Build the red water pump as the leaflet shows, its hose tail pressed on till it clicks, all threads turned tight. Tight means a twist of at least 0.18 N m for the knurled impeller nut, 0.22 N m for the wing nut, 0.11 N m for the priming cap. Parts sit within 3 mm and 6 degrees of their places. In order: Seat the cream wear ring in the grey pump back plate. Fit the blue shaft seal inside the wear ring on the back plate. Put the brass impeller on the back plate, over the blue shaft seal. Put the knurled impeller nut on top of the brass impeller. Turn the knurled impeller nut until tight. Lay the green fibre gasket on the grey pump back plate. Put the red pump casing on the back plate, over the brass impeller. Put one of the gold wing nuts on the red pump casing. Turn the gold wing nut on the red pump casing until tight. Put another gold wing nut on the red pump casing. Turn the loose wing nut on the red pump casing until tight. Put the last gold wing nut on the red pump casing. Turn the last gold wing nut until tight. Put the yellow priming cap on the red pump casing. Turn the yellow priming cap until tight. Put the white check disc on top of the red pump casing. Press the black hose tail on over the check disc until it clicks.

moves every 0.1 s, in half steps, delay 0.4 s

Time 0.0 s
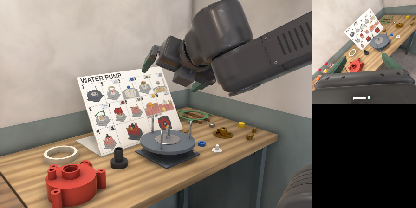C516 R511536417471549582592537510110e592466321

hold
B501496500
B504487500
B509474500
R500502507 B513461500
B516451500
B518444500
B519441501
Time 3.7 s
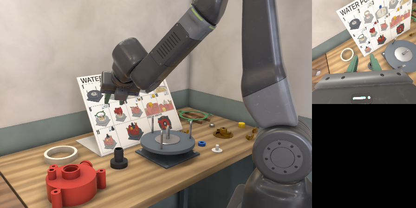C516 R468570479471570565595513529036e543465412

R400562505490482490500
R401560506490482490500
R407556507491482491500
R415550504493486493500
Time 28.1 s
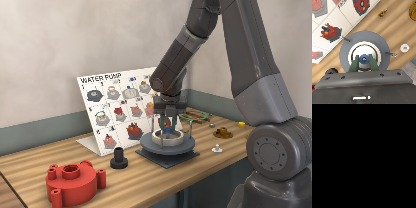C516 R515601505498595531600500506028e540472436

R500544500
R500540500
R500528500
R500518500
R502512499
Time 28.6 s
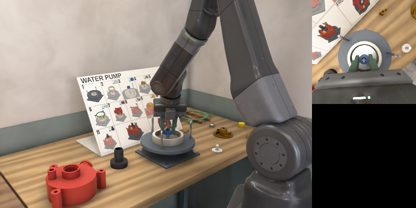C516 R515604505498595531600500506028e538474439

R500506497
hold
hold
R502510499
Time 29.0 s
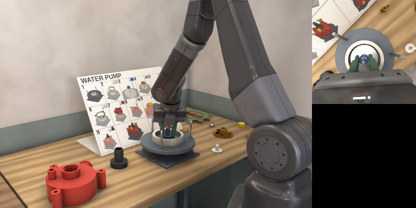C516 R515608505498595531600500506028e536475442

R500514500
R500520500
R501526502
R501528502
R501526502
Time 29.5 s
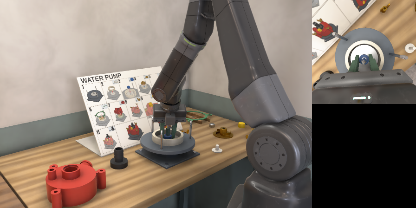C516 R515608505498595531600500506028e536475441

R500518500
R500508497
R500506497
hold
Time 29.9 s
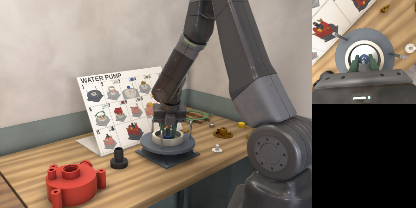C516 R515608505497595532600501506028e536476442

hold
R500494497
R500480497
R500460497
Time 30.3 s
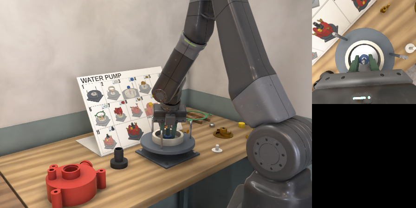C516 R515608505497595532600501506028e536475441

R500446497
R500442497
R500446497
R500452497
R500466497
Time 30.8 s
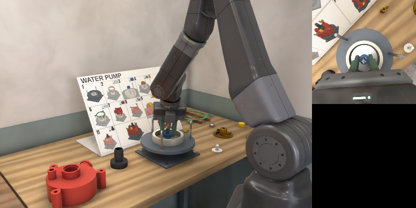C516 R515605505498595530600500506028e538474439

R502492499
hold
hold
hold
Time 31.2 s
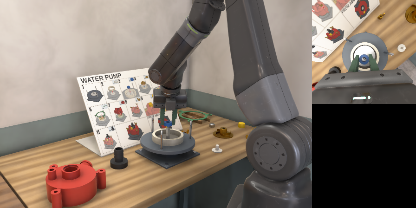C516 R515594505497595531600501506028e544469432

hold
hold
hold
hold
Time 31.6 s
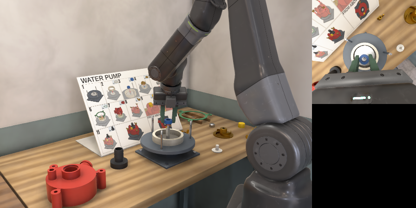C516 R515593505498595531600500506028e544469432

hold
R500508500
R500518500
R502526499
R502528499
R500528497
R500524497
hold
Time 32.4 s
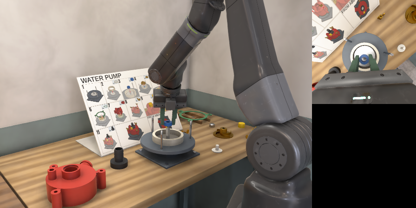C516 R515596505498595531600500506028e543470433

hold
hold
R500522500
R500540500
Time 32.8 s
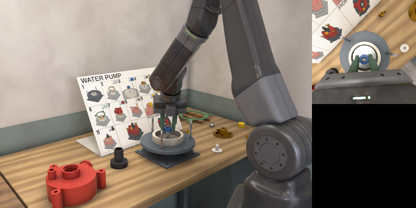C516 R515601505498595531600500506028e540472436

R500546500
R500540500
R501528502
R501518502
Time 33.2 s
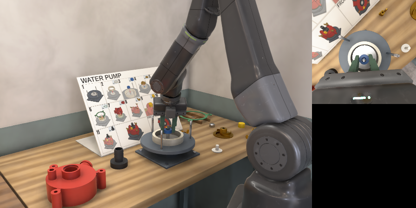C516 R515603505498595531600501506028e539473437

R500512500
R502506499
hold
hold
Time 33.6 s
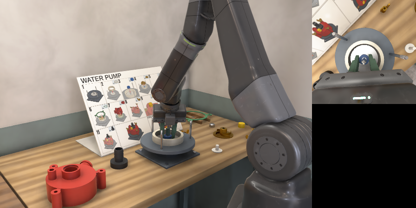C516 R515608505498595531600500506028e536476442

R500510500
R500516500
R501522502
R500528503
R500530503
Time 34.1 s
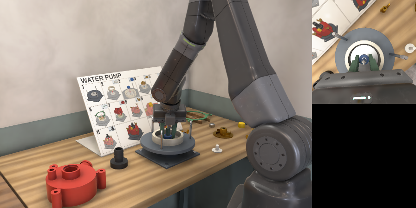C516 R515608505498595531600500506028e536475441

R500528503
R501518502
R502508499
R502506499
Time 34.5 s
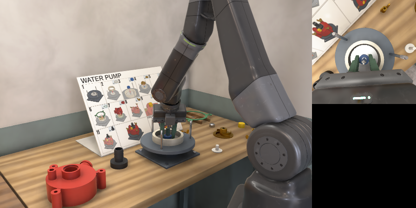C516 R515608505498595531600500506028e536476442

hold
hold
R500494500
R502480499
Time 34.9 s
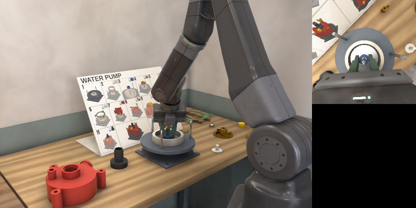C516 R515608505498595531600500506028e536476441

R502460499
R500446500502500499500
R499442498
R499446498
R500450497
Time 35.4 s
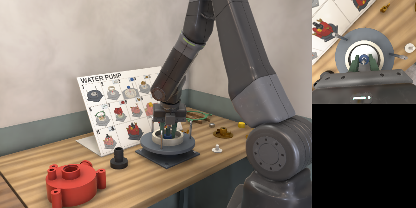C516 R515607505498595530600500506028e537475440

R502466496
R502486499
R500502500
hold
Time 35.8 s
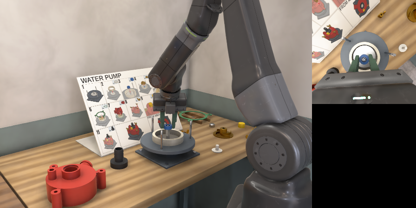C516 R515597505498595531600500506028e542471434

hold
hold
hold
hold
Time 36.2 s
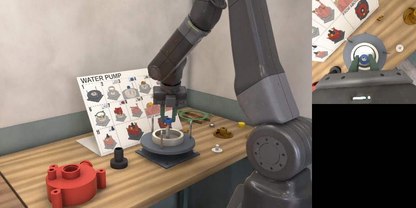C516 R515593505498595531600500506028e544469432

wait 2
R500508497
R500520497
R499528498
R499528498
R500528497500500503500
R500522497
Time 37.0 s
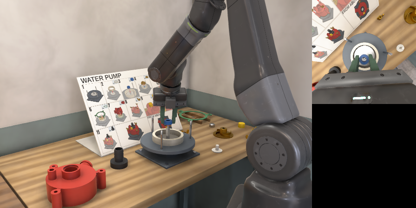C516 R515594505498595531600500506028e543469432

R499520498
hold
hold
hold
